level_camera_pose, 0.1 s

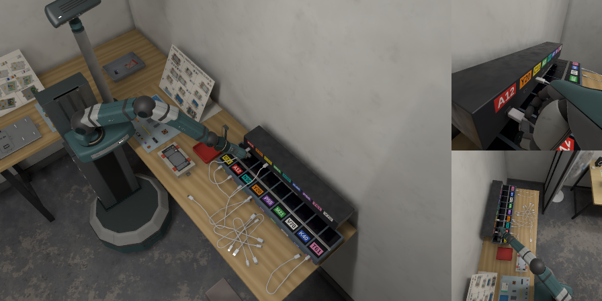R 57 1589 1091, 40 80 44, 74 0 -67, 3, tips 17 33 107, 18 58 108, 7 44 63. Base. Camera 1703, -2 82 57, 100 3 0
R514897523540580544574500433003t500500500i500500500m500500500 B500500500

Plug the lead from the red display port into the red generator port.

R516897525539580545575500434000t503518488i504483488
